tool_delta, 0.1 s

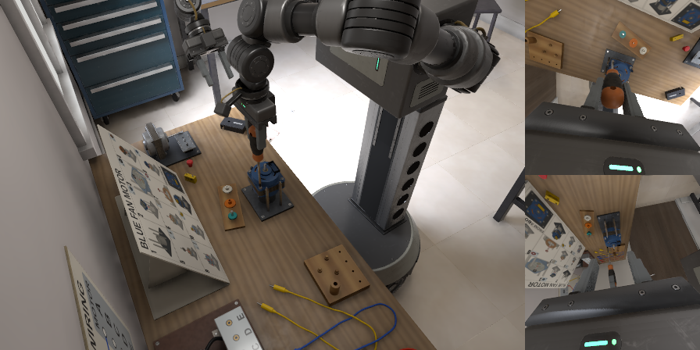R -148 617 935, 36 73 -58, 85 0 53, 51. L -44 621 686, 0 100 -1, -52 1 85, 32. Base. Camera 895, -4 74 68, 100 5 0

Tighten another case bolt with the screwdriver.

R500500500 L500500500500500445468 B500500500
